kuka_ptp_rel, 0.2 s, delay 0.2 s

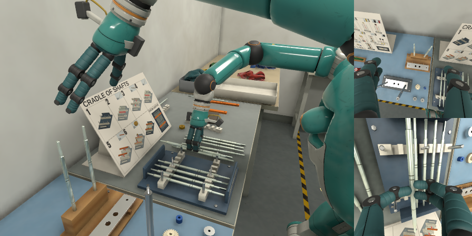R joints 108 34 -89 83 101 -60 -20, 510 68 91, 2 29 -96, 0 96 29, 3, tips 0 -11 129, 12 9 130, -12 9 130. L joints 147 83 -113 80 -78 74 -63, 614 406 410, 51 10 -86, 10 -99 -5, 126, tips 0 75 146, 12 -74 146, -12 -74 146. Torso joints 439. Base. Camera 314 739 554, 33 -84 -43, -93 -37 1

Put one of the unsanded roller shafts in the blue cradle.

R: PTP_REL {A1 -0.54, A2 -0.25, A3 0.21, A4 -0.29, A5 -0.27, A6 -0.08, A7 -0.11}
R: GRIP(0.2)
L: PTP_REL {A1 -0.37, A2 -0.04, A3 -0.11, A4 0.08, A5 0.04, A6 -0.28, A7 0.03}
SET_torso({t1 1.3})
